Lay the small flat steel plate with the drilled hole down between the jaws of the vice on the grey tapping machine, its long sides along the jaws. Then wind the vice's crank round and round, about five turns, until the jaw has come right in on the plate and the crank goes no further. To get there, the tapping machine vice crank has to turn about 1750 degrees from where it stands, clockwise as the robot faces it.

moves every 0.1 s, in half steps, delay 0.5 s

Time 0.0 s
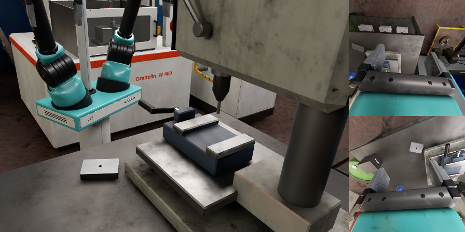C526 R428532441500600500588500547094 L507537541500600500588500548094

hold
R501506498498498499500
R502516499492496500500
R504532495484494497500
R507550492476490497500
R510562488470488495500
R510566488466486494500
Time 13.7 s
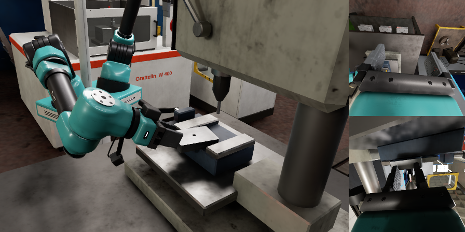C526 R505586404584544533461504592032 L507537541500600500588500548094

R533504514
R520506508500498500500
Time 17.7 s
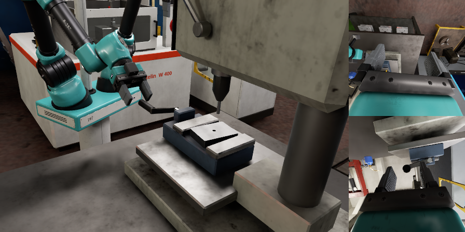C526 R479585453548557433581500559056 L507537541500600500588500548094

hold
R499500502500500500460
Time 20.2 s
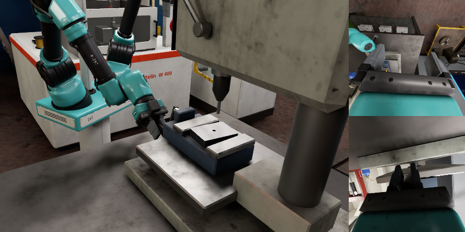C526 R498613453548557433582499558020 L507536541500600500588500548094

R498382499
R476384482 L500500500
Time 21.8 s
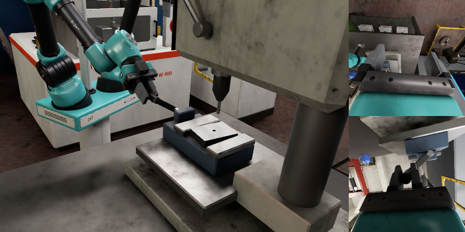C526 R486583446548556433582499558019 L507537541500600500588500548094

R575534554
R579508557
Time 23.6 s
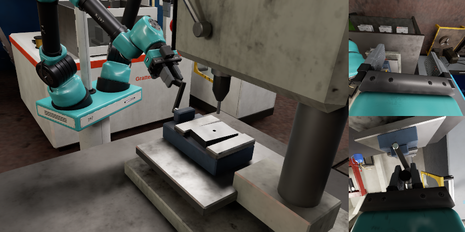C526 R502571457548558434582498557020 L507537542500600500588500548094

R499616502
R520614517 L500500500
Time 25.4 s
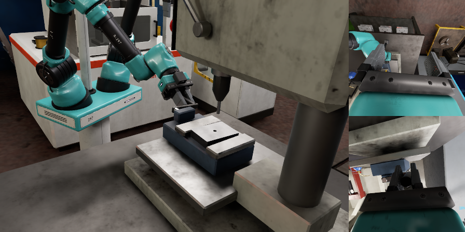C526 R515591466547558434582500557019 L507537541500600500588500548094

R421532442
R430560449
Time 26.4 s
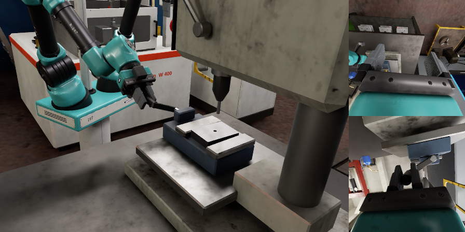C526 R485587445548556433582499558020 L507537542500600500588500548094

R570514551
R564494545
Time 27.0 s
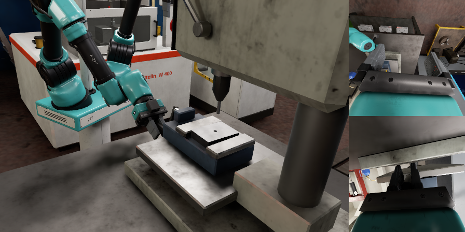C526 R497613454548557433582499558020 L507537541500600500588500548094

R504496501 L500500500
hold
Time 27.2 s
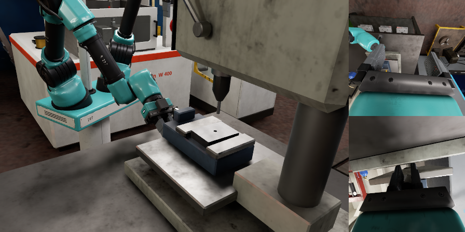C526 R502613457548557433582499558020 L507537541500600500588500548094

R505494504
R512486508
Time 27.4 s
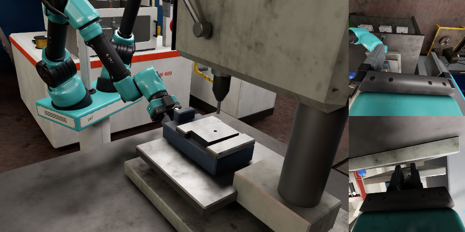C526 R507612461547557433582499557019 L507537541500600500588500548094

R521474515
R530452520
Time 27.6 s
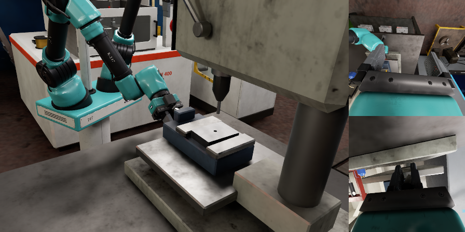C526 R508611461548557433582499558019 L507537541500600500588500548094

R533432521
R526410516
R513396506
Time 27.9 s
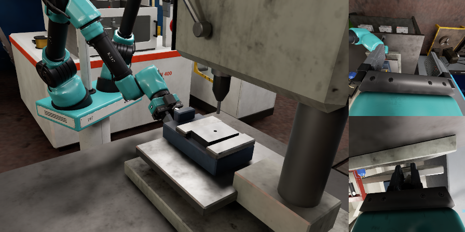C526 R508611461548557434582499558019 L507537541500600500588500548094

R492386491
R472396477 L500500500
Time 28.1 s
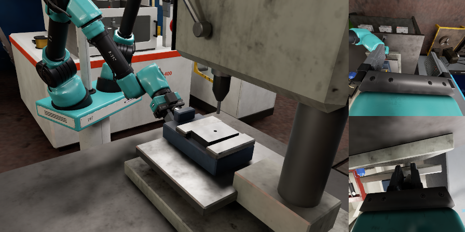C526 R509609463548557434582498558020 L507537541500600500588500548094

R451408462
R439430452
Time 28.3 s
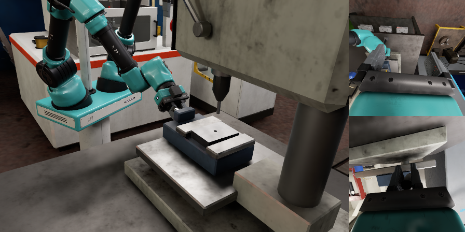C526 R513603465547558433582500558019 L507537541500600500588500548094

R427456444
R421486442
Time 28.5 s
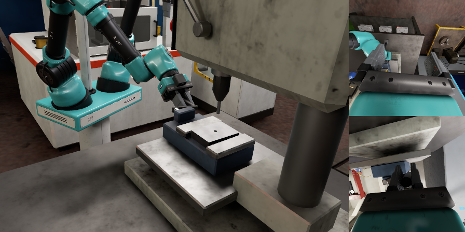C526 R515592466547558433582499557019 L507537542500600500588500548094

R421518442
R428544447
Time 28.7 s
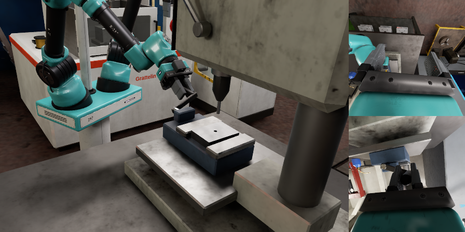C526 R512581465547558434582499557019 L507537542500600500588500548094

R438572456
R452590466
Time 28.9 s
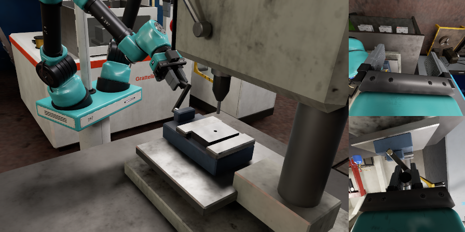C526 R506574460547558434582499557019 L507537541500600500588500548094

R470606480 L499500498
R491610495
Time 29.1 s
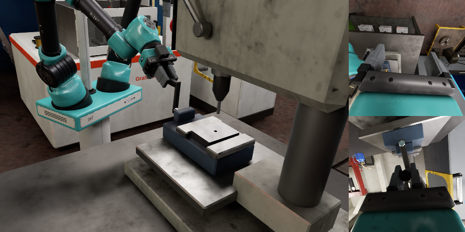C526 R498571455547558433582499557019 L507537541500600500588500548094

R513612512
R534604525
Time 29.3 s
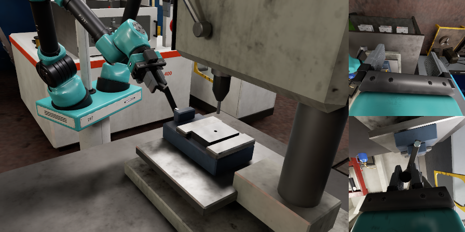C526 R491575449548557433582499557019 L507537541500600500588500548094

R551590539
R561568546
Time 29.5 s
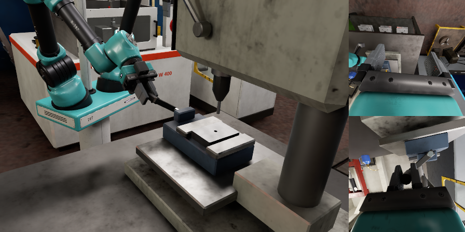C526 R486581446548557433582499557019 L507537542500600500588500548094

R574544552
R576518553
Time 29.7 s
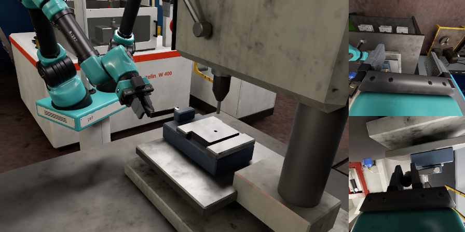C526 R484592445548556433582499558019 L507536541500600500588500548094

R576486552
R570456546
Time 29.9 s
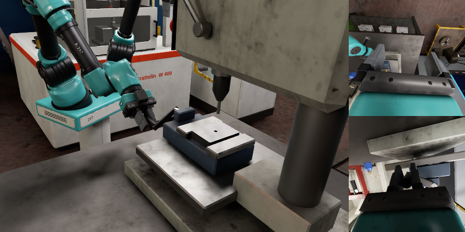C526 R488605447548556433582499558020 L507536541500600500588500548094

R559428539
R544410528
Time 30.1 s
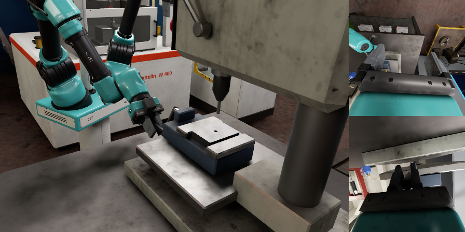C526 R494611452548556433582499558020 L507537541500600500588500548094

R525394514
R504388499 L500500500
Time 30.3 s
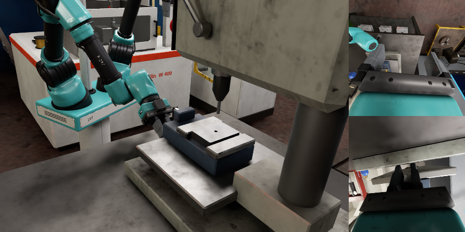C526 R500613456548557433582499558019 L507536541500600500588500548094

R481390481
R462402467 L500500500
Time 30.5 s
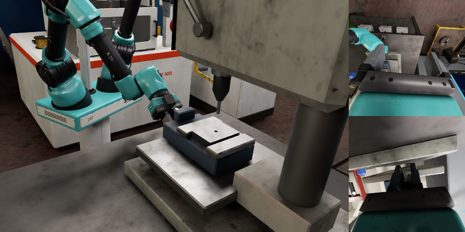C526 R509609462548557433582499557020 L507536541500600500588500548094

R448426459
R439446452
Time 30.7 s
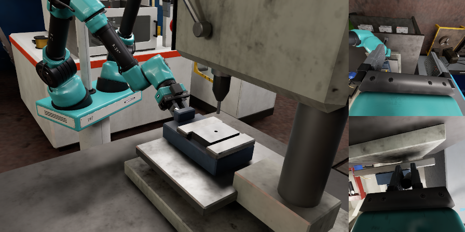C526 R512603465547558433582499558019 L507537541500600500588500548094

R441472455
R446492458
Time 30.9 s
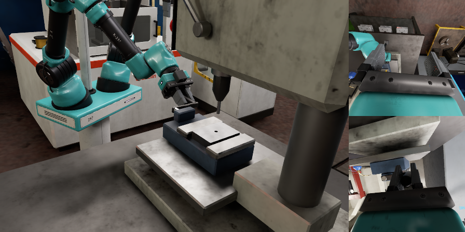C526 R515592466547558434582500557019 L507537542500600500588500548094

R454506465
R461510469
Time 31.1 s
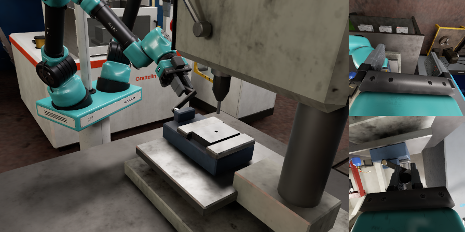C526 R511579464547558434582499557020 L507537542500600500588500548094

R466516473 L499500498
R470518476
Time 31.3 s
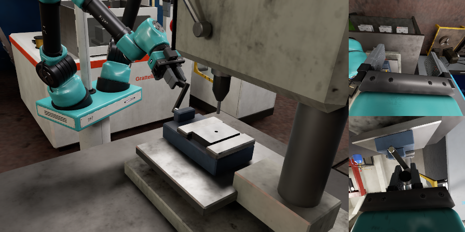C526 R505573460547558434582499557020 L507536541500600500588500547094

R475518480
R478516483 L500500500
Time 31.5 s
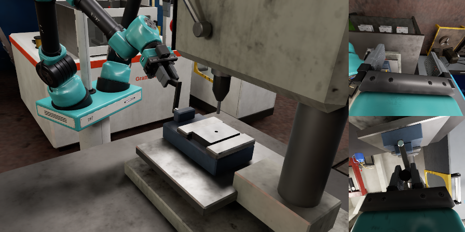C526 R500571456548558433582499557019 L507537542500600500588500547094

hold
hold
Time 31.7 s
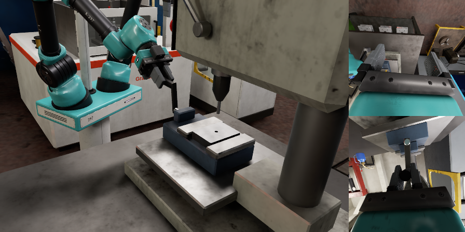C526 R496571454548558434582498557020 L507537542500600500588500548094

hold
R492506493499500502540
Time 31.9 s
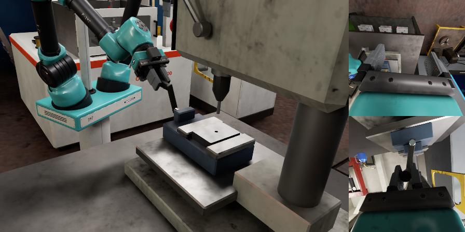C526 R494572452548557433582499557020 L507537541500600500588500548094

R499502498499500502540
R506498502499500502540
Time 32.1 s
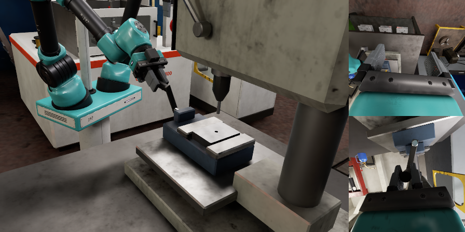C526 R494573452548557433582499557020 L507537542500600500588500548094

R509496505499500502540
R509496505500500500540 L498500499
R505496504500500500540
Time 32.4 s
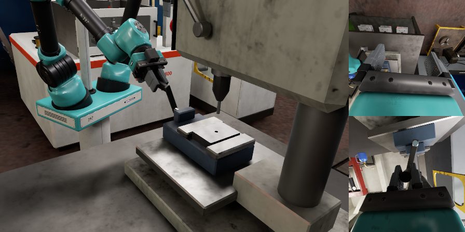C526 R493573451548557433582499557019 L507537542500600500588500548094

R499494510500500500539
R490490518
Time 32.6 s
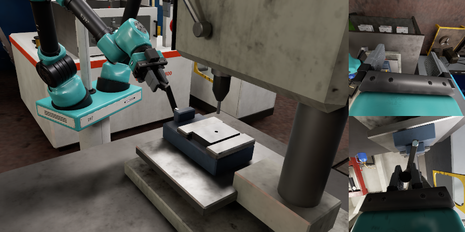C526 R493573451548557433582499557019 L507537541500600500588500547094

R477480533
R466470548 L500500500
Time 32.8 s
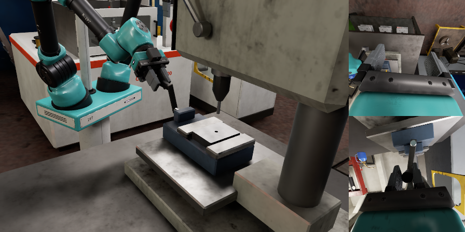C526 R495572452547557433582500557031 L507537541500600500588500547094

R458464562
R454462568
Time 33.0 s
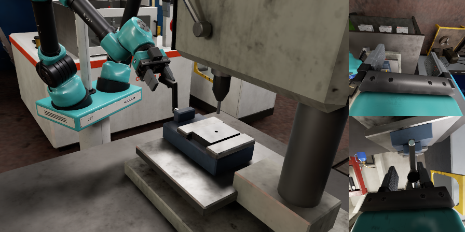C526 R495572453547557433582500557050 L507537541500600500588500548094

R456464562500500500500 L500500500
R463468553
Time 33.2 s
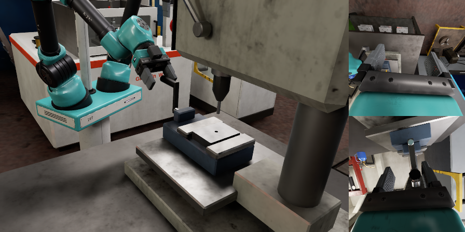C526 R495571455547557433582500557068 L507537541500600500588500548094

R474478538
R484488524
